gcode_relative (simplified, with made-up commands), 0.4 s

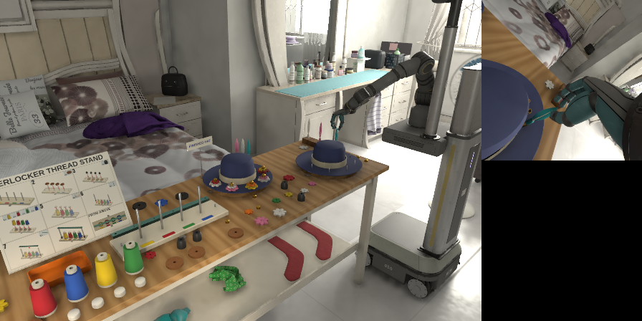R 286 436 179, 6 1 -100, 100 -4 6, 17, tips 12 25 104, 20 54 105, 5 54 105. Base. Camera -788 1922 784, 72 -57 -40, -63 -78 -2

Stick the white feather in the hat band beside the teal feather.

G91 G1 X71.9 Y-22.4 Z17.1 A-0.1 B1.1 C0.1 S18.4
